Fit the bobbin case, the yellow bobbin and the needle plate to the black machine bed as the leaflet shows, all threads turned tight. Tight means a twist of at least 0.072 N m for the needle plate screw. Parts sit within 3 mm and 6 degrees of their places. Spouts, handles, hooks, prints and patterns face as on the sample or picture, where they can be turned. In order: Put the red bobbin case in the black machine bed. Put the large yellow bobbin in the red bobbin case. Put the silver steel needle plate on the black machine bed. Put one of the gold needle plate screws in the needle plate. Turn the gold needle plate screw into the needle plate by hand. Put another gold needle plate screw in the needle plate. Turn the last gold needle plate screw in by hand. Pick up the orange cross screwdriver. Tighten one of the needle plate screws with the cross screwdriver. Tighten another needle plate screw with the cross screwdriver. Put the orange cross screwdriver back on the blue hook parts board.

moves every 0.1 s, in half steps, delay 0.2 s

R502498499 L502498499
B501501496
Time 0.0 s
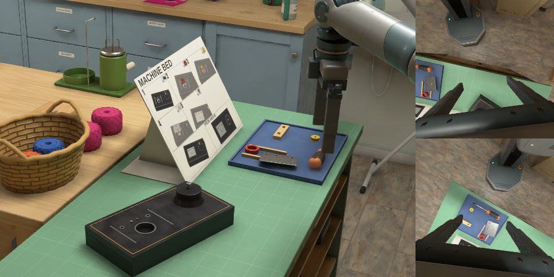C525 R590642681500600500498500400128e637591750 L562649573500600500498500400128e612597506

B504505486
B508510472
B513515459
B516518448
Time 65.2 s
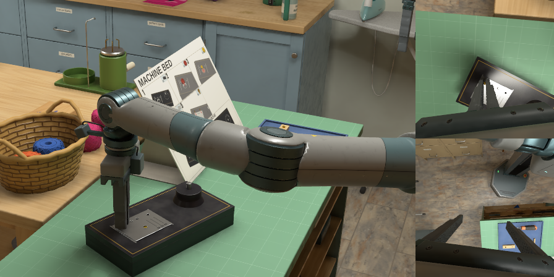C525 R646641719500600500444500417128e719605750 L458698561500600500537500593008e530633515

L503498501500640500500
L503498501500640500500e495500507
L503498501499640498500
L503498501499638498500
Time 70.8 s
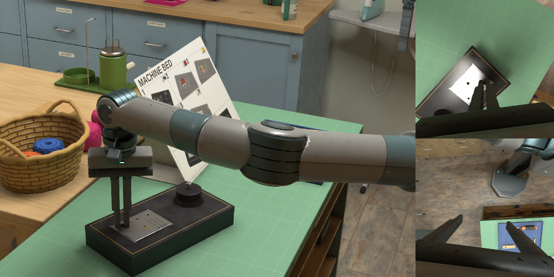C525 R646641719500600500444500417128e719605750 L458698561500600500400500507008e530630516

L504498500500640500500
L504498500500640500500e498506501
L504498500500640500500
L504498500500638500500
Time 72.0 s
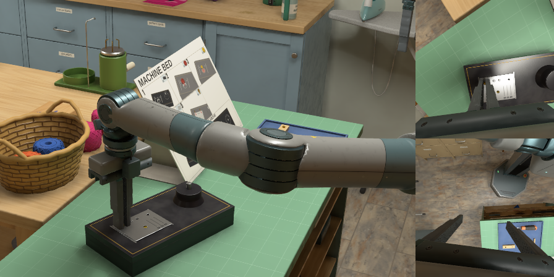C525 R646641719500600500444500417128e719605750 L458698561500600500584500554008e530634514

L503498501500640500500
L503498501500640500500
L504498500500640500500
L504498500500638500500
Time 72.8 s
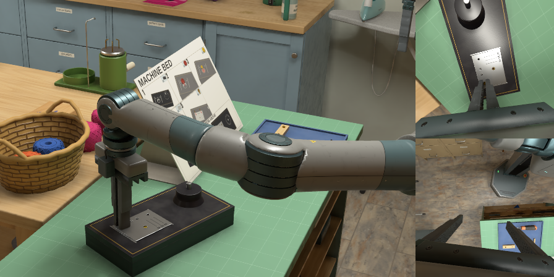C525 R646641719500600500444500417128e719605750 L458699561500600500546500411008e529635514

L503498501500632500500
L503498501500592500500
L503498501500548500500
hold
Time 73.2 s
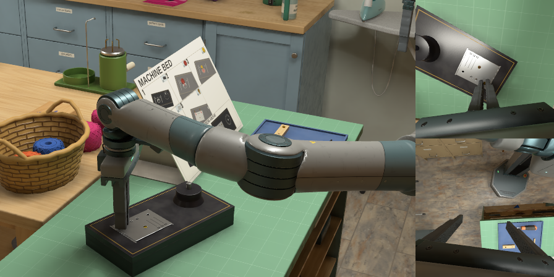C525 R646641719500600500444500417128e719605750 L458699561500600500468500405008e529637515

hold
hold
hold
L503498501500498500510
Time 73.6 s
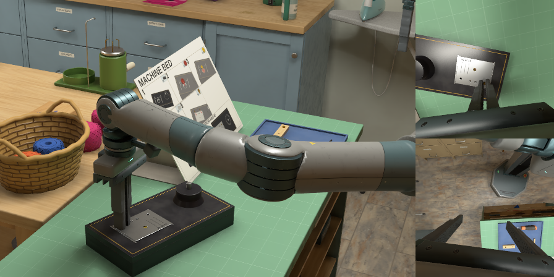C525 R646641719500600500444500417128e719605750 L458699561500600500456500410008e529637515

L503498501500488500508
L502498499500450500500e499494505
L502496499500408500500
L503496498500378500500
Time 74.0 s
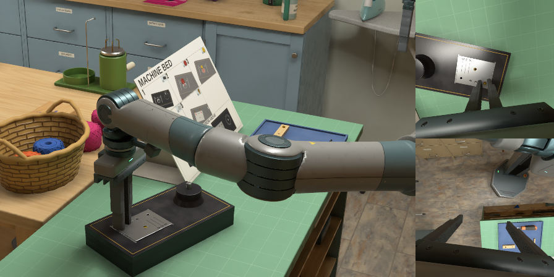C525 R646641719500600500444500417128e719605750 L458699562500600500465500406016e529637515

L503498498500366500500
L502498499500364500500e499494505
L503498501500362500500
L503498501500362500500
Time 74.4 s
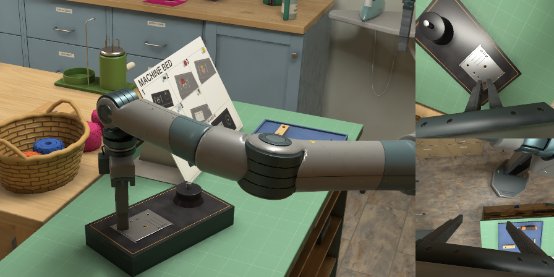C525 R646641719500600500444500417128e719605750 L458699561500600500539500408016e529636515

L503498501498362501500
L502498499498364501500e500494504
L502496499500364500500
L502496499501364502500
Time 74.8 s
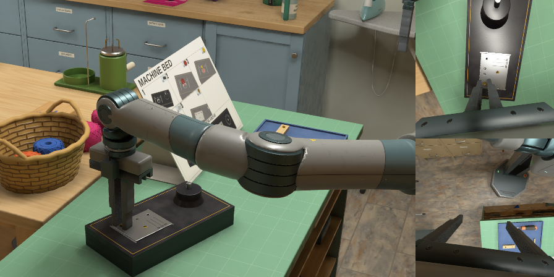C525 R646641719500600500444500417128e719605750 L458699561500600500594500465016e529635515

L502498499500362500500
L504498500500362500500e499492505
L503498501500362500500
L503496501500362500500
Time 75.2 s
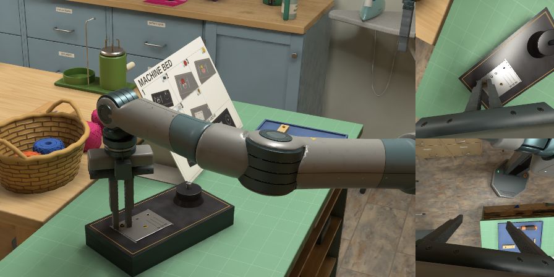C525 R646641719500600500444500417128e719605750 L458699561500600500589500545016e529634515

L502498499500364500500
L502498499500364500500e500494504
L502498499498370501485
L503496501498404501500
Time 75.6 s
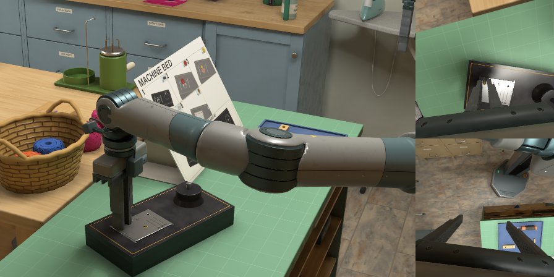C525 R646641719500600500444500417128e719605750 L458699561501600500528500596016e530633515

L504498500500454500500
L504498500500526500500
L504498500500584500500
L504498500500622500500e499502503
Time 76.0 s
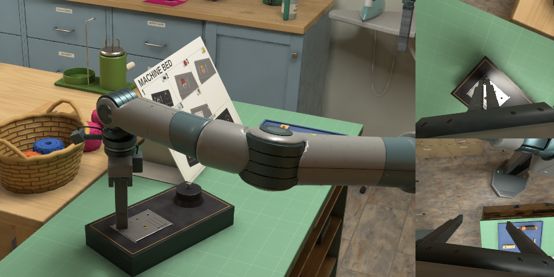C525 R646641719500600500444500417128e719605750 L458699561500600500493500600008e530632515

L504498500500636500500
L503498501500640500500
L503498501500640500500
L503498501500640500500
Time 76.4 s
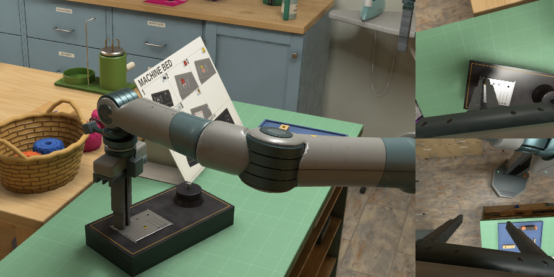C525 R646641719500600500444500417128e719605750 L458699561500600500563500578008e530633515

L503498501500640500500e498504504
L503498501500640500500
L504498500500640500500
L504498500499638498500
